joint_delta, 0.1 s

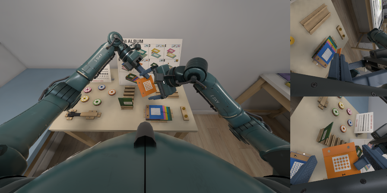R joints 41 30 -39 126 -121 77 -64, 426 -10 988, 35 69 -64, 61 35 71, 104. L joints 65 14 -46 68 -80 97 -1, 496 -8 988, -36 -68 -64, -61 -35 71, 1. Torso joints 371. Base. Head 0 50. Camera 106 0 1295, 64 0 -76, 0 -100 0

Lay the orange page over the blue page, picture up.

R498474473464477482489495 L500500500501500500500499 E501500
